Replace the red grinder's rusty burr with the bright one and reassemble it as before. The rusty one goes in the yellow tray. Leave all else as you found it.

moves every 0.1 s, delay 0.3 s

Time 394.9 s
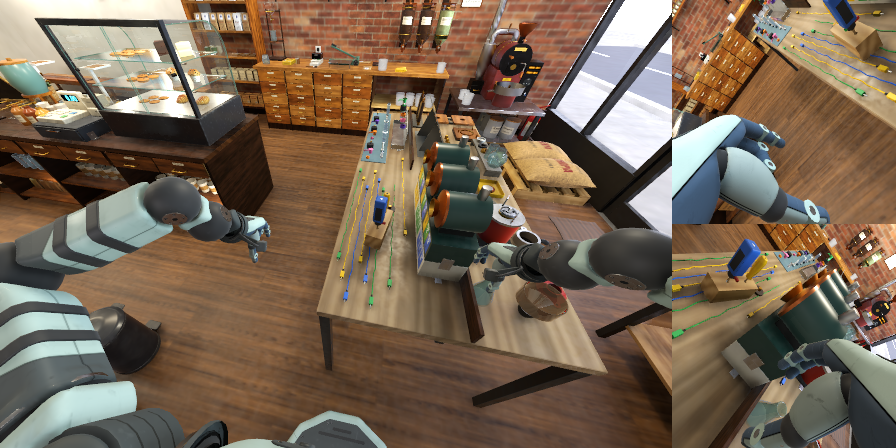C546 R584613318500600500518500598064t512501605i520578605m505577606r491533556e609540239 L451613342500600500482500402049t513502605i513419606m505463562r491466555e388567291 E510545

B490449519
B490452518
B490457517
B492462515
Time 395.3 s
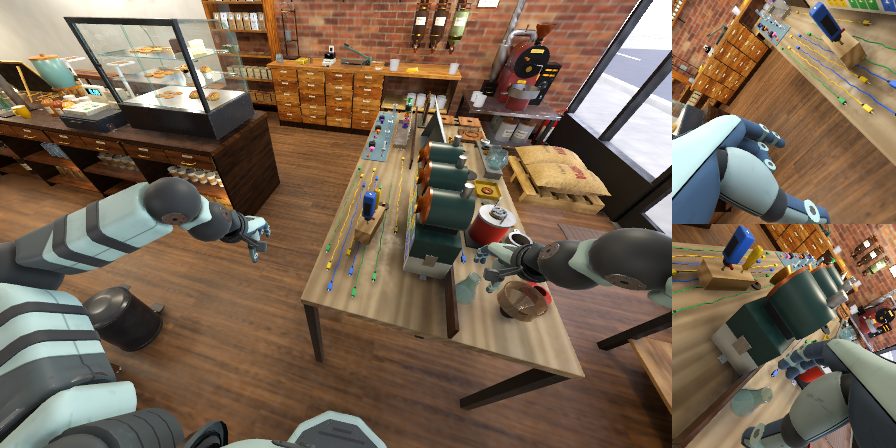C546 R584613318500600500518500598064t512501605i520578605m505577606r491533556e610540240 L452613342500600500482500402049t513502605i513419606m505463562r491466555e388567291 E510545

B493467513
B494472511
B495477508
B496482506
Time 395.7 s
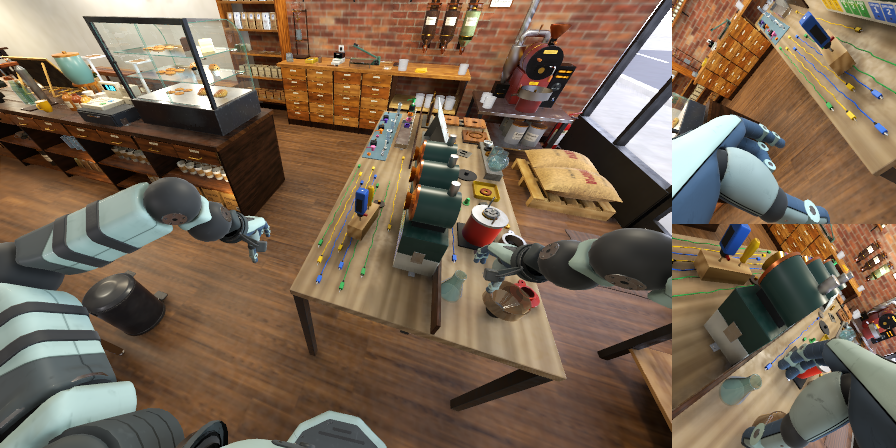C546 R584613318500600500518500598064t512501605i520578605m505577606r491533556e610540240 L451613342500600500482500402049t513502605i513419606m505463562r491466555e389567290 E510545

B497487505
B498493503
B499497501
B499496501
